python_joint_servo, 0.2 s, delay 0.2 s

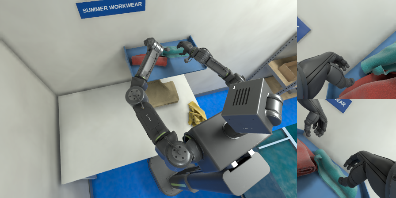R joints 46 41 -36 114 16 -73 51, 622 -206 474, 50 4 -86, 86 -9 50, 31, tips 13 18 104, 18 61 105, 3 61 105, -11 61 102, -23 63 92. L joints 83 8 -73 63 43 -56 44, 715 -43 483, 28 -14 -95, -92 26 -31, 31, tips 12 -18 105, 18 -61 105, 3 -61 105, -11 -62 102, -23 -63 92. Torso joints 939. Base. Camera 73 375 1214, 39 -27 -88, -48 -88 6
right.servo_j([0.797, 0.715, -0.630, 1.986, 0.278, -1.266, 0.884])
right.gripper.move(0.031)
right.move_thumb(0.013, 0.018, 0.104)
right.move_index(0.018, 0.061, 0.105)
right.move_middle(0.003, 0.061, 0.105)
right.move_ring(-0.011, 0.061, 0.102)
right.move_little(-0.023, 0.063, 0.092)
left.servo_j([1.453, 0.146, -1.267, 1.094, 0.758, -0.973, 0.768])
left.gripper.move(0.031)
left.move_thumb(0.012, -0.018, 0.105)
left.move_index(0.018, -0.061, 0.105)
left.move_middle(0.003, -0.061, 0.105)
left.move_ring(-0.011, -0.062, 0.102)
left.move_little(-0.023, -0.063, 0.092)
torso.move(0.939)
base.move(0.000, 0.000, 0.000)

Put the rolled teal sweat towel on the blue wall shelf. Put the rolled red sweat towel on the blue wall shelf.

right.servo_j([0.824, 0.685, -0.642, 1.941, 0.278, -1.275, 0.872])
right.gripper.move(0.062)
right.move_thumb(0.013, 0.001, 0.104)
right.move_index(0.018, 0.078, 0.105)
right.move_middle(0.003, 0.079, 0.105)
right.move_ring(-0.011, 0.079, 0.102)
right.move_little(-0.023, 0.079, 0.090)
left.servo_j([1.457, 0.161, -1.261, 1.089, 0.799, -0.985, 0.721])
left.gripper.move(0.061)
left.move_thumb(0.012, -0.001, 0.105)
left.move_index(0.018, -0.078, 0.105)
left.move_middle(0.003, -0.078, 0.105)
left.move_ring(-0.011, -0.078, 0.102)
left.move_little(-0.023, -0.078, 0.091)
